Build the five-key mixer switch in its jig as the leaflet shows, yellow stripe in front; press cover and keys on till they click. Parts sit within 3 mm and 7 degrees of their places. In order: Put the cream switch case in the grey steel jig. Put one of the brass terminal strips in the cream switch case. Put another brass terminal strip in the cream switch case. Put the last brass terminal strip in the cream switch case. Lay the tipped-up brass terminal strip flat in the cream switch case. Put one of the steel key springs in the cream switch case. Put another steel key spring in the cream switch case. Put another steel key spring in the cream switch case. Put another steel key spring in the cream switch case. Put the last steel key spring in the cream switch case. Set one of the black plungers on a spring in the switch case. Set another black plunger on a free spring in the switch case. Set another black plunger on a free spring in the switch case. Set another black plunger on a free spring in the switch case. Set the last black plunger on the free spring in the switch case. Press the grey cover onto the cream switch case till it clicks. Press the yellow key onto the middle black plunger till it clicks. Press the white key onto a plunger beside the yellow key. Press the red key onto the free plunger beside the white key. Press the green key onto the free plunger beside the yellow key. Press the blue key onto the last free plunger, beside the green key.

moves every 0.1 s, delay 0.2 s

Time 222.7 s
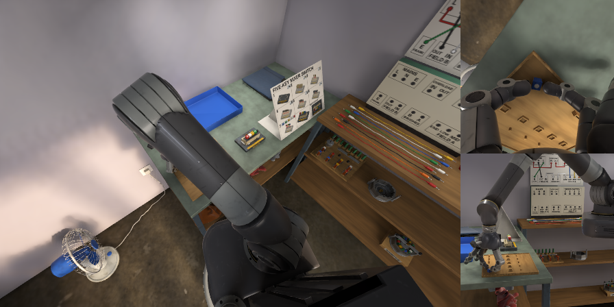C556 R436699371501600503516497599016t500479658i530625657m500518660r470624657e468556310

Rt500504500m500495500
Rt500500499m500499499
Rt500501498i500499501m500496497r500499501
Rt500503497i500495504m500494496r500496504
R501499499t500502498i500493506m500496498r500494505
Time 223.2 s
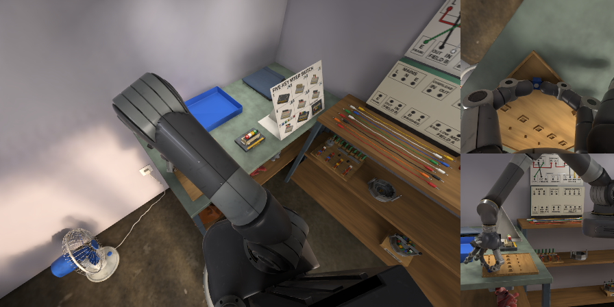C556 R436699371501600503516497599010t500481659i530625657m500514660r470624657e468556310

R503490500t500503498i500493506m500495498r500493506
R508481503500498500500t500504498i500492506m500494497r500492506
R523478509500492500500i500492506m500493497r500492506
R537481515500486500500t500505498i500493505r500493505
R544487518499482500500i500492505r500492505
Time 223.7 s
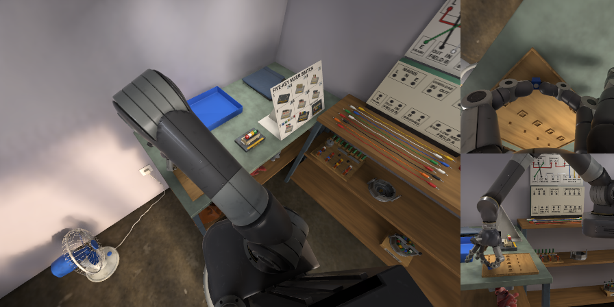C556 R438694373501600503513497599009t500481658i530615665m500513660r470615665e473551310

R547491519499479500500i500493504m500492497r500493505
R548493520499477500500i500494504m500492496r500493504
R548493520499477499500i500494504r500495503
R548493520500478499500i500494503r500498501
R547494519500478500500i500498501r500497501
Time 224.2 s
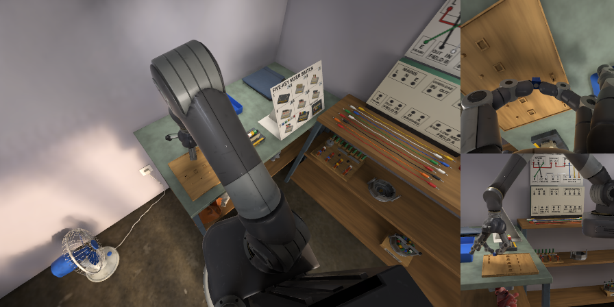C556 R463687383499600502474498597008t500481658i530605672m500513660r470604672e491544319

R548493519499480500500
R548493520499483499500i500498501r500497501
R547494519500488499500i500498501r500496502
R547494519500494500500r500495502
R548493520
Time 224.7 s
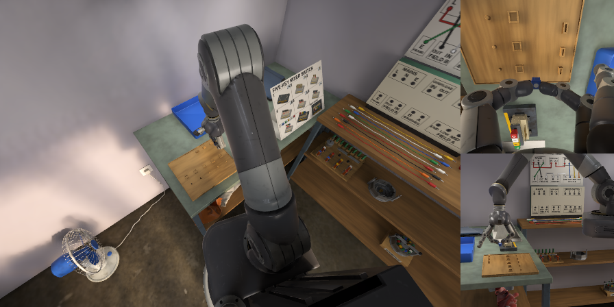C556 R487683394499600501442499581008t500481658i530601674m500513660r470600674e505542325

R548493520e517507513
R547494519
R547493519
R548493519
R547494519
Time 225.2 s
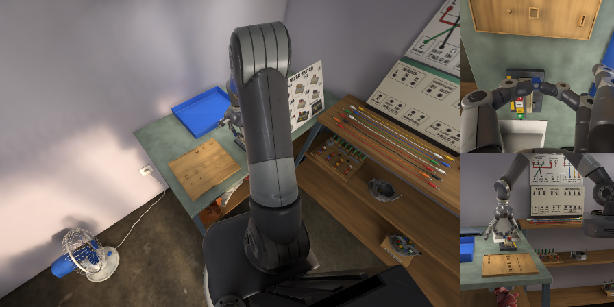C556 R516679406499600501437499578008t500481658i530600675m500513660r470595676e521543331

R542499518
R537505515
R524511509
R511514503
R503510500
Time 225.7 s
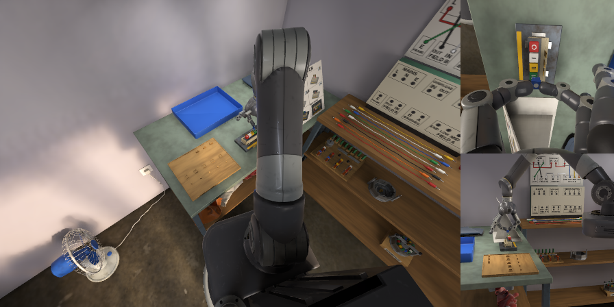C556 R539679416499600501438499578008t500481658i530600675m500513660r470595676e530548337

R501504499
hold
R500500499501499500500
hold
hold
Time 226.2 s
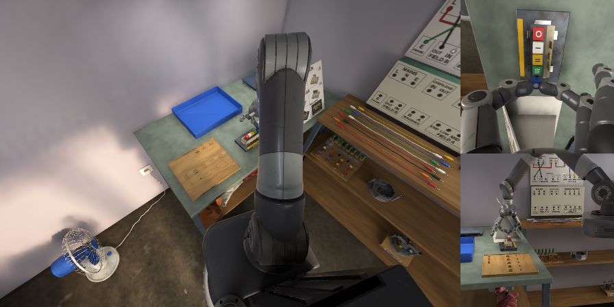C556 R541682417499600501437499578008t500481658i530600675m500513660r470595676e531549338

R499501499502500499500
R498502499503500498500
R498502498
hold
hold
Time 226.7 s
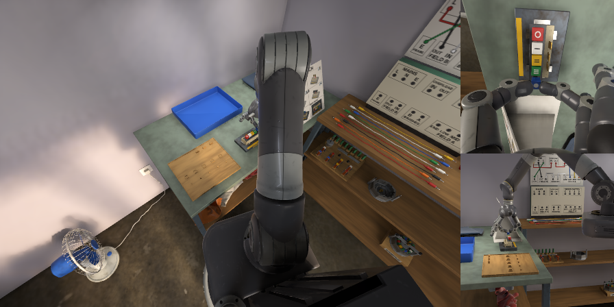C556 R540682417501600504437497577008t500481658i530600675m500513660r470595676e530548338

hold
R500502499502500499500
R500504499503500498500
R500505498502500498500
R500506498
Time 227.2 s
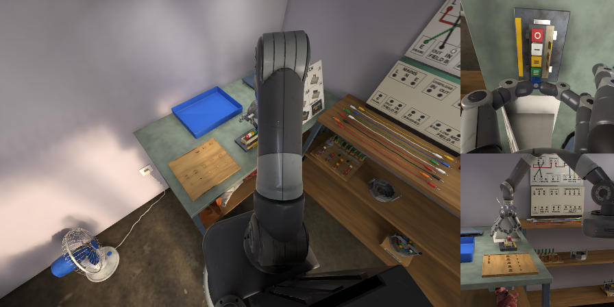C556 R540683417502600506437497578008t500481658i530600675m500513660r470595676e529548337

R501506499
R501505499
R500504499
R500504499
hold
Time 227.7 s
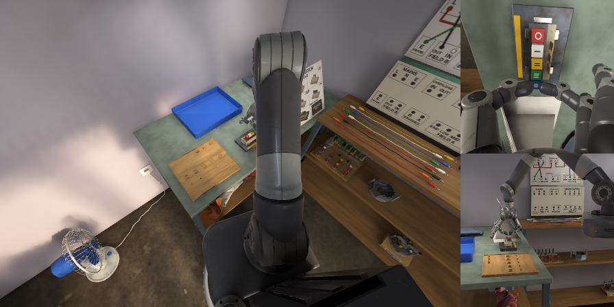C556 R540685417504600507437497578008t500481658i530600675m500513660r470595676e528549338

hold
hold
hold
hold
hold
hold
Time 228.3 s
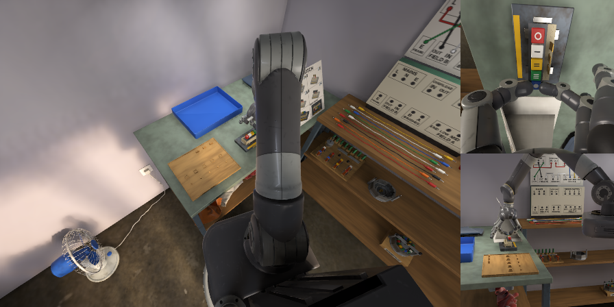C556 R540686417504600507437497577008t500481658i530600675m500513660r470595676e528549338

hold
hold
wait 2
R500502498
Rt500503499i500499500m500496498
R500501499t500501500i500499500m500499500
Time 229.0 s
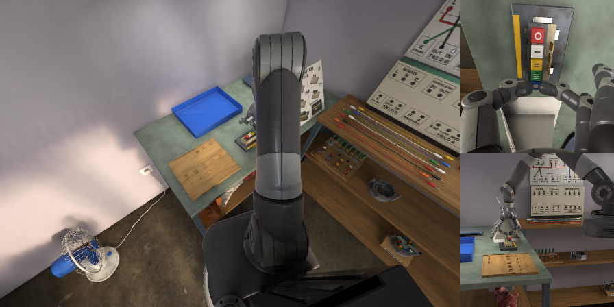C556 R540686417504600507437497577008t500482658i530600675m500513660r470595676e528549338

R500500499t500499500i500501500m500501500
Rt500497500i500501500m500503500
R500495498t500499500m500501500
R500487499t500498500m500502500
R498477498499500501500t500491500i500510494m500510500r500512494
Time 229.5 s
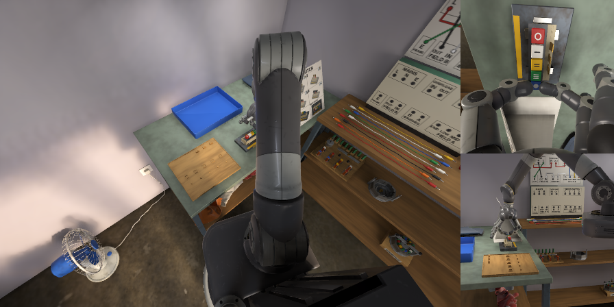C556 R540686417504600507437497577011t500480658i530600675m500514660r470595676e528548338

R494467496497500502500t500483502i500514491m500519500r500520489
R489462493496501502500t500481508i500514491m500525512r500520488
R483464490496500501500t500479517i500513491m500522517r500516489
R481471490497500501500t500485514i500512491m500514514r500511491
R483478491498500501500i500509492m500506506r500508494
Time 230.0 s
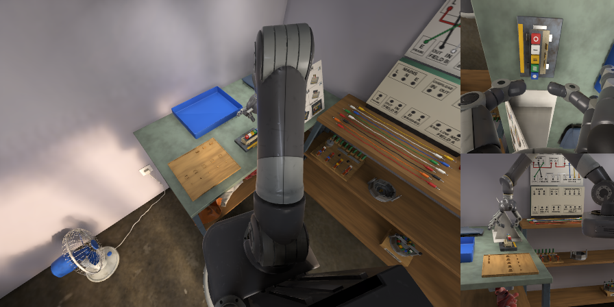C556 R537671415501600504437498578041t500467660i530612667m500531663r470612667e528543331

R489486493498500501500
R496494496t500498501i500504496
Rt500501499r500501499
R500501499i500505496r500501499
R500500499i500505496
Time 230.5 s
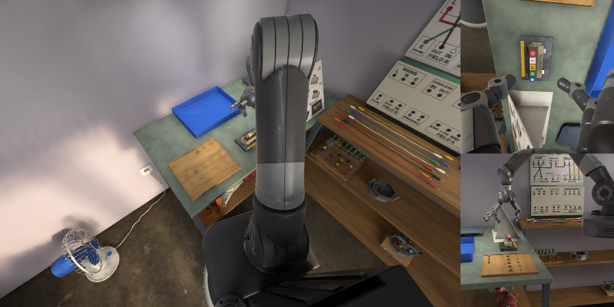C556 R530660411500600500437500578072t500450675i530620661m500546677r470624658e526538326

hold
Ri500501499
Ri500501499
hold
hold
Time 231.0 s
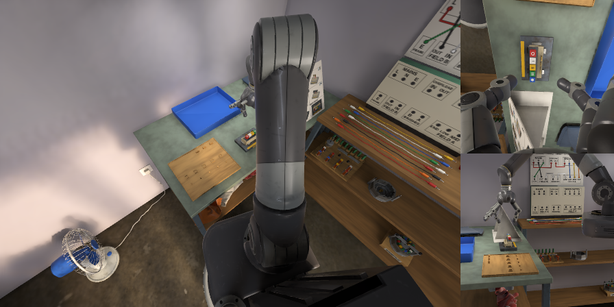C556 R530660411500600500437500578070t500453674i530624658m500546677r470624657e526538326

hold
hold
hold
hold
hold
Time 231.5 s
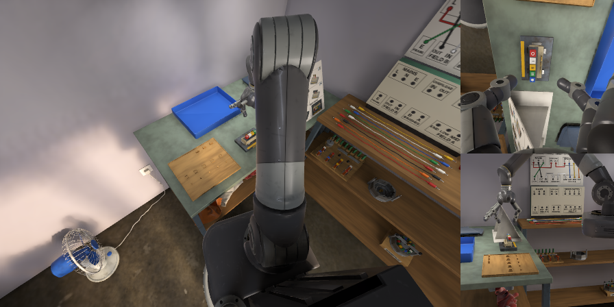C556 R530660411500600500437500578070t500453674i530623658m500546677r470624657e526538326

done
